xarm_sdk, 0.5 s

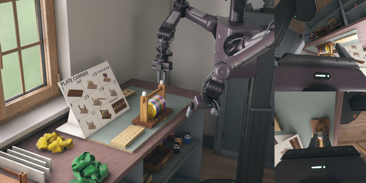R 414 -154 206, 0 0 -100, -88 48 1, 21. L 259 366 239, 15 -55 -82, 96 27 0, 110. Base. Camera 522 1985 973, 2 -93 -36, -100 -2 0
right.set_servo_cartesian([414.2, -154.4, 205.7, 179.7, 0.0, -118.9])
right.set_gripper_position(165)
left.set_servo_cartesian([258.8, 365.6, 238.7, -180.0, 34.9, 105.6])
left.set_gripper_position(850)
base.move(0.0, 0.0, 0.0)

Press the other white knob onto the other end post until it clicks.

right.set_servo_cartesian([413.5, -154.5, 204.2, 179.7, 0.0, -118.9])
right.set_gripper_position(289)
left.set_servo_cartesian([258.5, 365.7, 239.2, -180.1, 34.8, 105.5])
base.move(0.1, 0.1, 0.0)
